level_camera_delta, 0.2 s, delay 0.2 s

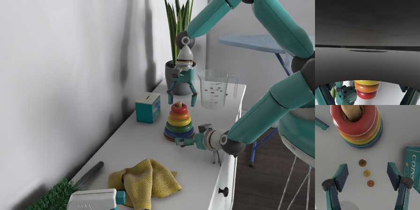R 75 530 1125, -7 97 -25, -95 1 32, 76. L 92 594 982, -46 39 80, -87 0 -49, 96. Camera 1438, -1 43 90, 100 3 0

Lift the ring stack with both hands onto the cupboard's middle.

R498554486497482503500 L496504509500500500500
